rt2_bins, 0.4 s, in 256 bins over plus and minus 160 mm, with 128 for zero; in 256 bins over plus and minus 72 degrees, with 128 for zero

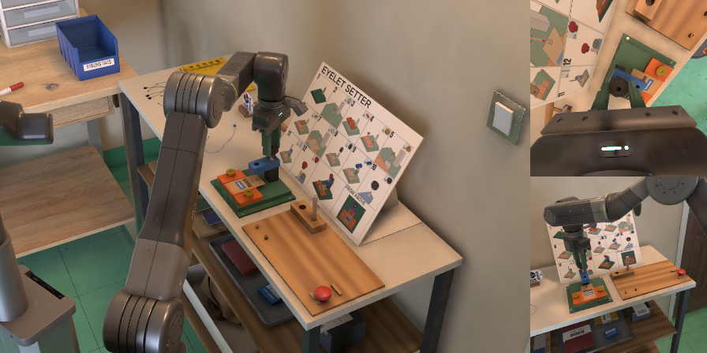R 701 206 120, 0 0 -100, -99 -12 0, 32. Base. Camera -493 -709 1136, 63 50 -59, 62 -79 0

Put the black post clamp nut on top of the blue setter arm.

0 128 127 127 128 128 128 206 128 128 128
